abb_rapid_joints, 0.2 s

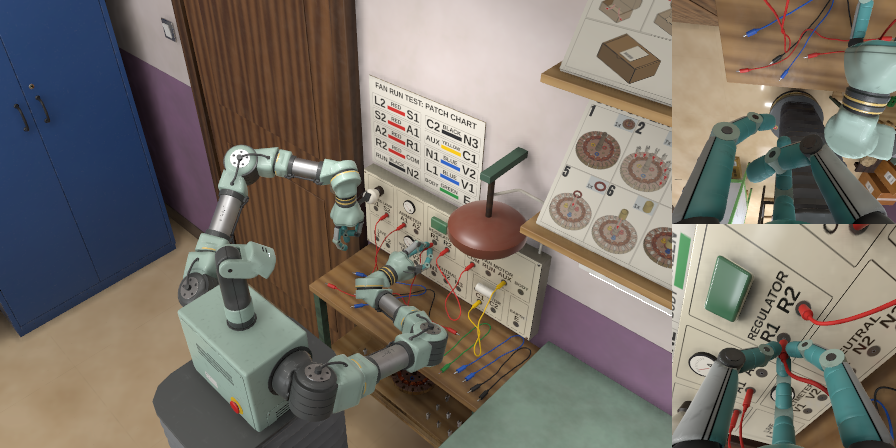R joints 72 8 -93 89 12 -100 -53, 692 31 219, 100 -1 0, 0 0 -100, 6, tips 0 -12 146, 9 6 146, -9 5 146. L joints 126 29 -118 95 -89 97 -29, 501 161 289, 0 0 -100, 57 -82 0, 29, tips 0 -28 102, 17 -10 146, -17 -10 146. Torso joints 349. Base. Camera -456 -954 1551, 49 60 -63, 73 -68 -7
T_ROB_R: MoveAbsJ [71.7,7.9,-92.7,89.2,11.9,-100.3,-53.5], vmax, fine, tool0;
T_ROB_R: g_MoveTo 6.1;
T_ROB_R: Set_thumb [0.0,-11.7,145.7];
T_ROB_R: Set_index [9.5,5.5,146.0];
T_ROB_R: Set_middle [-9.3,5.1,146.2];
T_ROB_L: MoveAbsJ [126.2,29.2,-117.8,94.8,-88.8,96.6,-29.2], vmax, fine, tool0;
T_ROB_L: g_MoveTo 28.9;
T_ROB_L: Set_thumb [0.0,-28.3,102.4];
T_ROB_L: Set_index [17.1,-9.8,146.4];
T_ROB_L: Set_middle [-16.8,-9.6,146.2];
Set_torso [349.4];
Set_base [0.0,0.0,0.0];

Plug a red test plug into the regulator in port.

T_ROB_R: MoveAbsJ [72.8,7.3,-93.5,85.6,11.3,-96.6,-53.6], vmax, fine, tool0;
T_ROB_R: g_MoveTo 0.0;
T_ROB_R: Set_thumb [-1.0,2.8,137.7];
T_ROB_R: Set_index [-9.0,-5.2,132.9];
T_ROB_R: Set_middle [10.7,-7.0,132.2];
T_ROB_L: MoveAbsJ [126.2,29.1,-117.9,94.6,-88.8,96.6,-29.3], vmax, fine, tool0;
T_ROB_L: g_MoveTo 28.7;
T_ROB_L: Set_thumb [0.0,-28.1,102.4];
T_ROB_L: Set_index [17.8,-9.9,145.9];
T_ROB_L: Set_middle [-16.6,-9.7,146.2];
